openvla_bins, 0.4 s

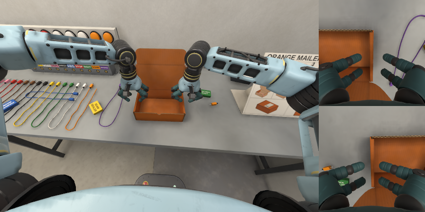R 121 -30 520, 0 60 80, -100 -4 3, 25, tips 19 -21 109, 19 21 109, -19 21 109, -19 -21 109. L -117 -38 528, 0 60 80, -100 -4 3, 41, tips 19 29 119, 19 -28 118, -19 -28 118, -19 28 118. Base. Head 4 53. Camera 499, 0 -60 -80

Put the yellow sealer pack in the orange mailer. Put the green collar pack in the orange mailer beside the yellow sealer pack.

128 128 128 128 128 128 58 128 128 128 128 128 128 128 128 128 128 128 128 128 128 128 128 128 128 255 128 147 132 128 109 131 128 109 131 128 147 131 128 128 128 128 128
